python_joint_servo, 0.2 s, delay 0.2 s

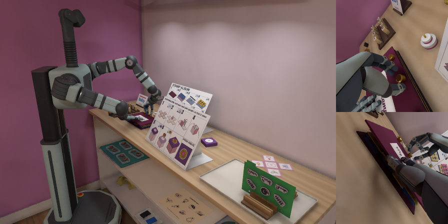R joints 67 -4 70 97 23 56 -72, 345 201 2, 14 14 -98, 66 72 20, 41, tips 57 74 73, 29 122 79, 5 132 81, -19 124 78. L joints 109 -1 4 78 47 -50 105, 470 319 59, 0 1 -100, 69 -73 0, 29, tips 12 -19 105, 20 -60 105, 5 -60 105, -8 -34 56. Torso joints 775. Base. Camera 557 -1409 690, 3 94 -34, 100 -3 0
right.servo_j([1.170, -0.076, 1.217, 1.686, 0.400, 0.985, -1.255])
right.gripper.move(0.041)
right.move_thumb(0.057, 0.074, 0.073)
right.move_index(0.029, 0.122, 0.079)
right.move_middle(0.005, 0.132, 0.081)
right.move_ring(-0.019, 0.124, 0.078)
left.servo_j([1.902, -0.016, 0.076, 1.361, 0.829, -0.866, 1.827])
left.gripper.move(0.029)
left.move_thumb(0.012, -0.019, 0.105)
left.move_index(0.020, -0.060, 0.105)
left.move_middle(0.005, -0.060, 0.105)
left.move_ring(-0.008, -0.034, 0.056)
torso.move(0.775)
base.move(0.000, 0.000, 0.000)

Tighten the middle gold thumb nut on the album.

right.servo_j([1.157, -0.077, 1.234, 1.672, 0.442, 0.972, -1.249])
right.gripper.move(0.026)
right.move_thumb(0.057, 0.073, 0.073)
right.move_index(0.028, 0.119, 0.083)
right.move_middle(0.006, 0.126, 0.089)
left.servo_j([1.876, -0.016, 0.075, 1.342, 0.823, -0.860, 1.829])
left.move_thumb(0.012, -0.019, 0.104)
left.move_index(0.020, -0.061, 0.105)
